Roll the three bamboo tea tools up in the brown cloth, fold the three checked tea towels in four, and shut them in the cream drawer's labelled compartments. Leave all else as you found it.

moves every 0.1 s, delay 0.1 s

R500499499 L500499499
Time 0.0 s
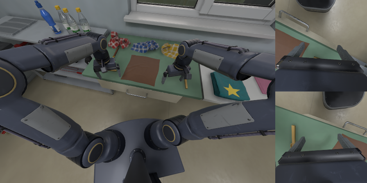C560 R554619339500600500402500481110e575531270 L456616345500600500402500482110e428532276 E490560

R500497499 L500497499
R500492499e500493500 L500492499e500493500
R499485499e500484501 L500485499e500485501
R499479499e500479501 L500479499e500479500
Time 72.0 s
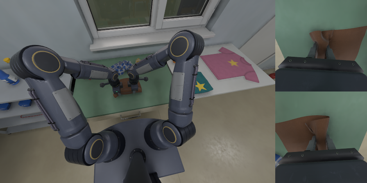C560 R491665349495600499518500402032e541549325 L462665343506600500483501598029e427548302 E490560

hold
hold
hold
R501499499497500499500 L500500499498499500500
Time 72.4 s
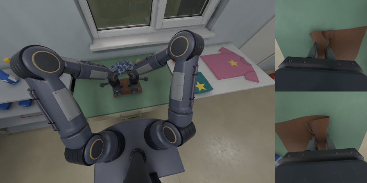C560 R491665348495600499518500402032e541549325 L462665343506600500483501598029e427548302 E490560

R501499498493500499500 L500499499494499500500
R500498499490500498500 L499498500491499499500
R500497499488500498500 L500498499489500498500
R500497498487500498500 L500497499488500497500
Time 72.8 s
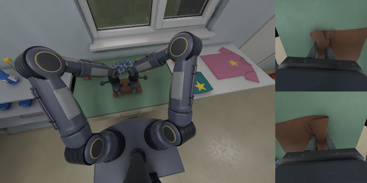C560 R490665348497599488518489402032e542552327 L462665343507599489482512598029e426550304 E490560

R501497498487500498500 L500498499487499498507
R501497499488500498500 L500498500488499498500
R501498500488500498500 L500498499489500498500
R500498499488500498500 L500497499489500498500
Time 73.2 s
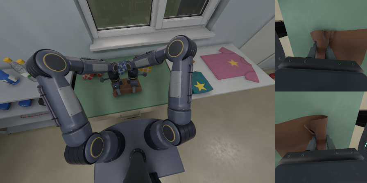C560 R491664348500595469518470406032e543558332 L463664343511595470483531593029e424557309 E490560

R500497499489500498500 L500497499489500499500
R500497499489500498500 L500497500490500499500
R500497499489500498500 L500497500490499498500
R500497499489500498500 L500498499490499498500
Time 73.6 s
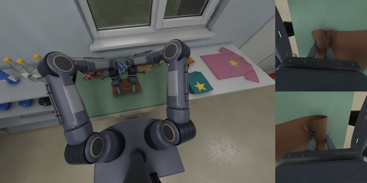C560 R491663348503588453516453413032e541565337 L462663343513588454484547587029e424563314 E490560

R500497499489500498500 L500497499489500498500
R501497500489500498500 L500497500489500498500
R501497500489500497500 L500497500490500498500
R500497499489500497500 L500497500489500498500
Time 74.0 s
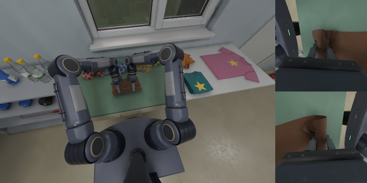C560 R491661348506579439515439422032e539572341 L463661343517578440486562577029e424570319 E490560

R500497499489500498500 L500497500489500499500
R500497500487500498500 L500497500488499499500
R500497500487500498500 L500497499488499498500
R500497499487500498500 L500497499487500498500
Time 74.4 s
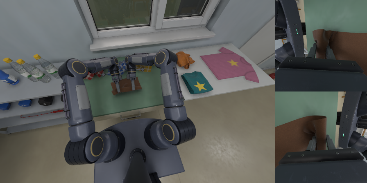C560 R491660348509566426512425435032e535580344 L462660343519566427488575565029e426579323 E490560

R500497499487500497500 L500497500488500498500
R501497500489500498500 L500498500490500498500
R500498499492500499500 L500498500492500499500
R501498499496500499500
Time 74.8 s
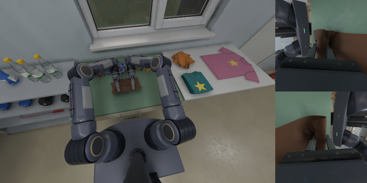C560 R491659349510552415510415449032e531590347 L462659343521552417491586551029e429589327 E490560

L500499499499500500500
hold
hold
hold
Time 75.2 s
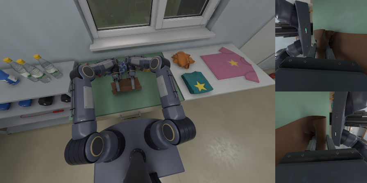C560 R491659349511550414509414451032e530593347 L462659343521549416491587549029e429591328 E490560

hold
hold
hold
hold
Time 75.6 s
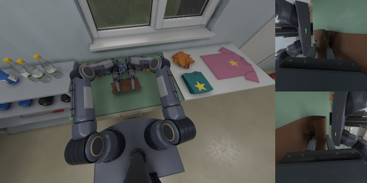C560 R491659349511550414509414451032e530592347 L462659343521549416491587549029e429591328 E490560

hold
hold
hold
hold
